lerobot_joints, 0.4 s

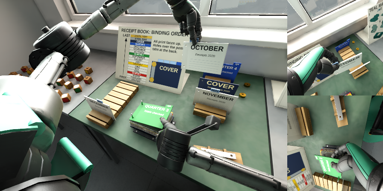R joints 71 6 -91 113 27 -83 -136, 381 197 832, 58 76 -31, 1 -38 -92, 13, tips 15 33 124, 23 62 126, 6 60 125, -10 41 62, -22 40 56. L joints 102 49 -71 80 87 -78 41, 629 216 1028, -18 -35 -92, -98 -4 21, 0, tips 15 -40 124, 24 -53 126, 6 -53 125, -10 -42 56, -22 -42 51. Torso joints 191. Base. Head 38 36. Camera 151 54 1240, 52 50 -69, 60 -79 -12
{"right_j1.pos": 70.9, "right_j2.pos": 6.3, "right_j3.pos": -91.1, "right_j4.pos": 113.4, "right_j5.pos": 27.2, "right_j6.pos": -82.7, "right_j7.pos": -135.7, "right_grip.pos": 14, "right_thumb_x.pos": 14.5, "right_thumb_y.pos": 33.0, "right_thumb_z.pos": 123.9, "right_index_x.pos": 23.1, "right_index_y.pos": 61.6, "right_index_z.pos": 125.8, "right_middle_x.pos": 6.1, "right_middle_y.pos": 60.4, "right_middle_z.pos": 124.9, "right_ring_x.pos": -9.9, "right_ring_y.pos": 41.0, "right_ring_z.pos": 61.8, "right_little_x.pos": -21.7, "right_little_y.pos": 39.9, "right_little_z.pos": 55.7, "left_j1.pos": 101.7, "left_j2.pos": 49.2, "left_j3.pos": -71.1, "left_j4.pos": 79.6, "left_j5.pos": 86.9, "left_j6.pos": -78.4, "left_j7.pos": 41.0, "left_grip.pos": 0, "left_thumb_x.pos": 15.1, "left_thumb_y.pos": -40.0, "left_thumb_z.pos": 124.2, "left_index_x.pos": 24.2, "left_index_y.pos": -53.4, "left_index_z.pos": 125.6, "left_middle_x.pos": 6.4, "left_middle_y.pos": -53.5, "left_middle_z.pos": 125.3, "left_ring_x.pos": -9.8, "left_ring_y.pos": -42.1, "left_ring_z.pos": 56.0, "left_little_x.pos": -21.9, "left_little_y.pos": -41.6, "left_little_z.pos": 50.8, "t1.pos": 191.2, "forward.pos": 0.0, "left.pos": 0.0, "turn_left.pos": 0.0, "pan.pos": 38.0, "tilt.pos": 35.7}

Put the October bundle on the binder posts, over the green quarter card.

{"right_j1.pos": 71.7, "right_j2.pos": 11.1, "right_j3.pos": -91.8, "right_j4.pos": 117.4, "right_j5.pos": 24.9, "right_j6.pos": -80.8, "right_j7.pos": -136.2, "right_grip.pos": 14, "right_thumb_x.pos": 14.6, "right_thumb_y.pos": 32.5, "right_thumb_z.pos": 123.9, "right_index_x.pos": 24.0, "right_index_y.pos": 61.5, "right_index_z.pos": 125.8, "right_middle_x.pos": 6.1, "right_middle_y.pos": 61.8, "right_middle_z.pos": 125.0, "right_ring_x.pos": -9.9, "right_ring_y.pos": 40.8, "right_ring_z.pos": 65.0, "right_little_x.pos": -21.8, "right_little_y.pos": 40.0, "right_little_z.pos": 57.9, "left_j1.pos": 99.2, "left_j2.pos": 63.1, "left_j3.pos": -66.9, "left_j4.pos": 90.0, "left_j5.pos": 100.6, "left_j6.pos": -85.6, "left_j7.pos": 37.5, "left_grip.pos": 0, "left_thumb_x.pos": 18.0, "left_thumb_y.pos": -62.7, "left_thumb_z.pos": 114.3, "left_index_x.pos": 20.6, "left_index_y.pos": -41.8, "left_index_z.pos": 120.5, "left_middle_x.pos": 5.6, "left_middle_y.pos": -42.9, "left_middle_z.pos": 119.2, "left_ring_x.pos": -9.9, "left_ring_y.pos": -42.3, "left_ring_z.pos": 55.9, "left_little_x.pos": -21.1, "left_little_y.pos": -40.8, "left_little_z.pos": 51.5, "t1.pos": 190.0, "forward.pos": 0.0, "left.pos": 0.0, "turn_left.pos": 0.0, "pan.pos": 38.0, "tilt.pos": 35.7}
